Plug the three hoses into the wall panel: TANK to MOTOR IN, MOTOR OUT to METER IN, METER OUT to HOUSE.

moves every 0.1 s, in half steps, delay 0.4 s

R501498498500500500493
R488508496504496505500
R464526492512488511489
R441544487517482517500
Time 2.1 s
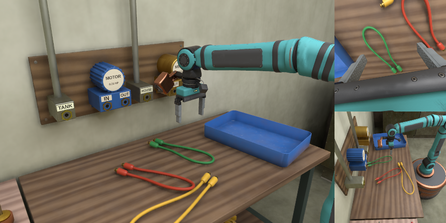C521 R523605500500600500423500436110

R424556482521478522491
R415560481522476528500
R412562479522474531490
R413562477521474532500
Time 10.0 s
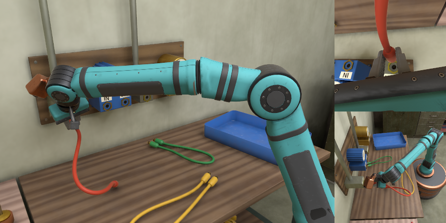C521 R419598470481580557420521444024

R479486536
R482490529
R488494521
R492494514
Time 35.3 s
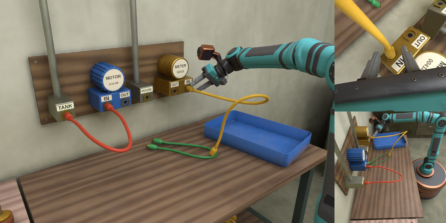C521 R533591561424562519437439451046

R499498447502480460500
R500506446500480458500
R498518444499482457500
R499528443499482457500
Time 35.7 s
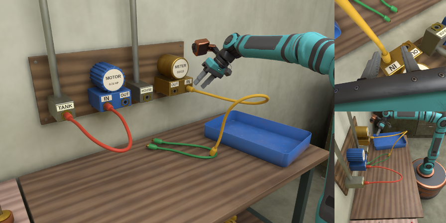C521 R536586552439579511432456442046

R500542441499484457500
R503556441496484458500
R505572445493484458500
R509586447492484457500
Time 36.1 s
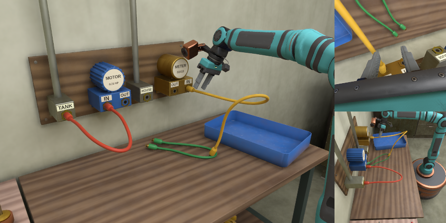C521 R535588542461592505431474433046

R512600452489486457500
R518610458486488458500
R525618469482490460500
R532622476479490460500
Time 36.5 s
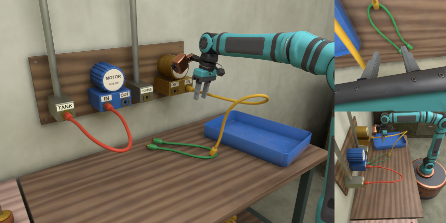C521 R535595533483598501433489427046

R539620484478490462500
R540614489480490463500
R537596497484492471500
R533572499489496477500
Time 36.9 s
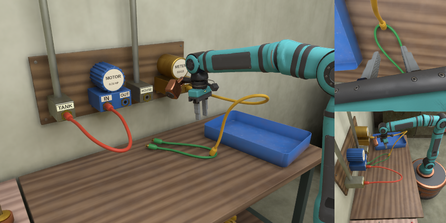C521 R538617525512599492439502421046

R522542501495498486500
R510516500497498493500
hold
hold
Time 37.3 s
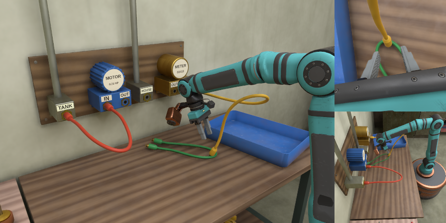C521 R545638523535592482444505417046

hold
hold
hold
R503498500
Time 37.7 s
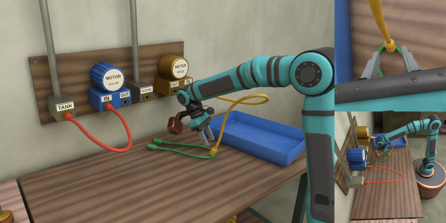C521 R547644523541589479446506416046

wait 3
R514508491503504500500
R527520483506508499500
R530534482507508497500
R523540489
R514542495
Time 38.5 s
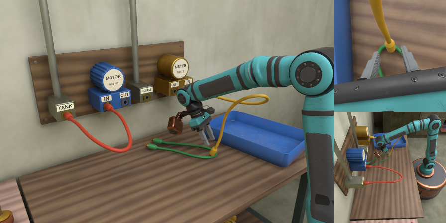C521 R548644523541589479446506416046

R510536497
R507522497
R504510498
hold
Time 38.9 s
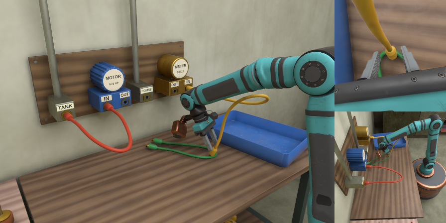C521 R552648521541589480442508419046

hold
R501498498500500500460
R500498500500500500460
R500498500500500500460
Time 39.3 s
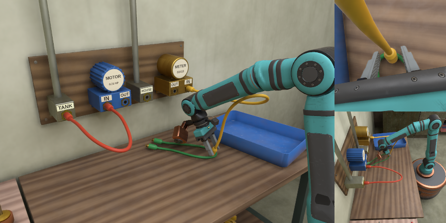C521 R553654521541589481442509419046

hold
hold
R501498498500500500471
hold
hold
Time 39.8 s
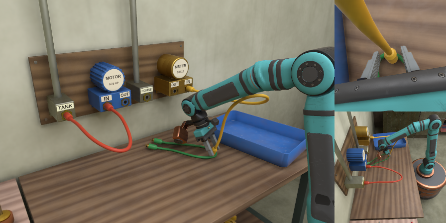C521 R553654521541589481443509419046

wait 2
R484476496500502510500
R461454492500504520500
R434440485502506531500
R415440481502508538500
R403446474504512542500
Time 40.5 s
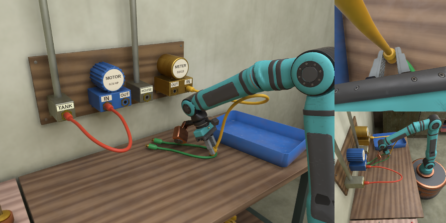C521 R553654521541589480443509419023

R398448474503514544500
R398448474504514545500
R400448475504514545500
R402444476506516543500
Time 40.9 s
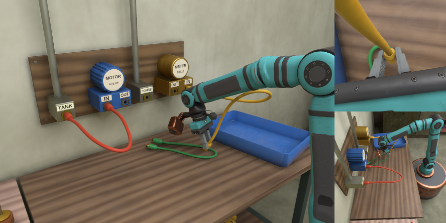C521 R543646519526595480439500420023

R403442477504518542500
R405438478505520541500
R405438478507522542500
R406436479507522542500
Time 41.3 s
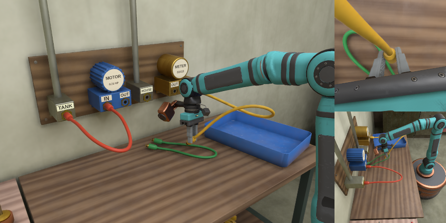C521 R525637514498598482435485425023

R406436479507524542500
R408434478506524539500
R407434475506526539500
R408432473508526537500
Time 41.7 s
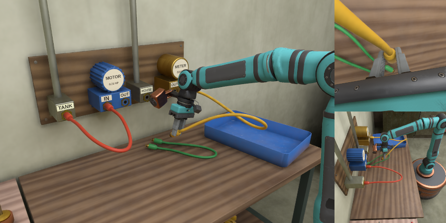C521 R507627510472595487433471432023

R407430472509526539500
R408432473508528537500
R412434479508528537500
R421440490507528535500
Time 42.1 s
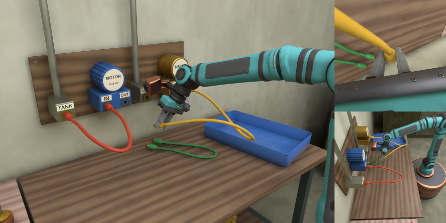C521 R490616507449586497432457440023

R433448501507526532500
R459468505505520521500
R482484504
hold
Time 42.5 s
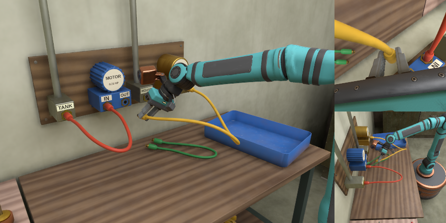C521 R474604502431572511434445448023

hold
hold
R501494516
R497490532
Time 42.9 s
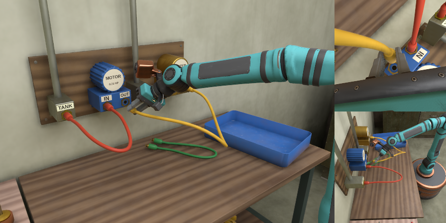C521 R465597503424561522437437454023

R490490545497502500500
R483492544
R485494534
R488494523
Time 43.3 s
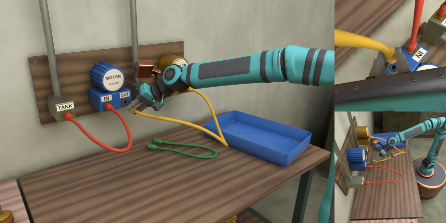C521 R465597503424560523437437454023

R492496514
R492498511
R491498513
R491498513502502501500
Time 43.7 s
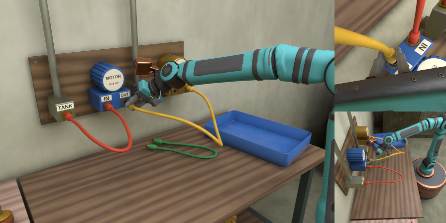C521 R462596510424561522437437455023

R488500516
R486500519
R486500519502502501500
R484500523
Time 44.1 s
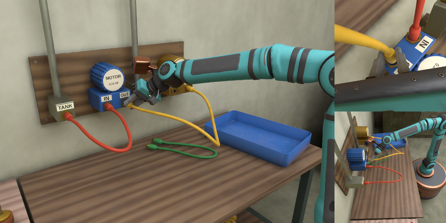C521 R460596513424561522437437455023

R482502524502504504500
R480502525502506504500
R483502520
hold
